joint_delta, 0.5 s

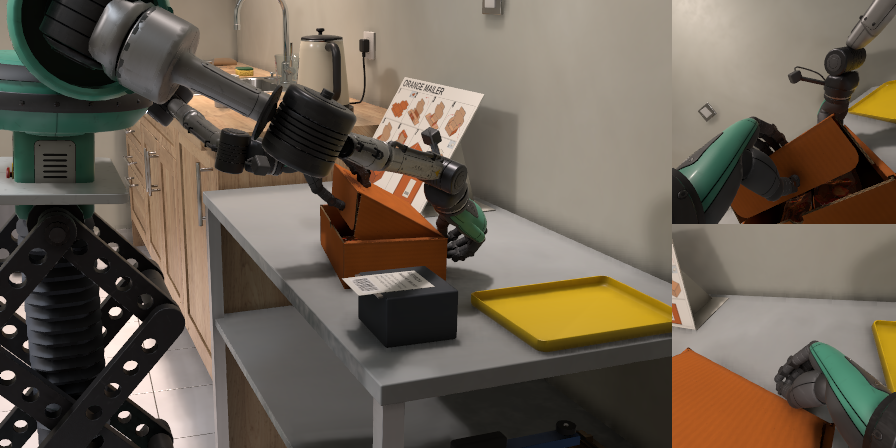R joints 65 24 -81 59 82 -30 44, 621 -14 823, -13 64 -75, 98 0 -18, 0, tips 15 45 123, 22 55 126, 4 50 126, -12 51 122, -27 53 110. L joints 49 43 -89 122 -33 -75 94, 468 48 912, 65 -6 -76, -75 7 -65, 42, tips 15 -17 124, 21 -74 125, 4 -75 125, -12 -75 122, -28 -77 109. Torso joints 296. Base. Camera -42 -1318 1249, 32 91 -26, 94 -33 0

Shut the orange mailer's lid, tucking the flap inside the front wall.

R498500496504490505511500t500500500i499497500m500498499r500501500l500501500 L488522472482445558540501t502499500i500499500m500499500r500499500l500498500 B500500500
